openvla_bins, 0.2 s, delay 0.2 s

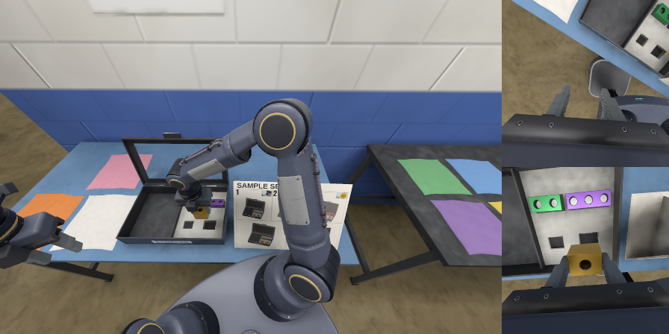R -191 164 636, 0 65 76, 100 1 0, 51. L -434 195 381, 0 66 75, 91 -32 27, 50. Base. Head -24 49. Camera 747, 0 -66 -75

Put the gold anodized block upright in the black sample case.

129 136 137 128 128 128 95 128 128 128 128 128 128 115 128 128 128 128 128
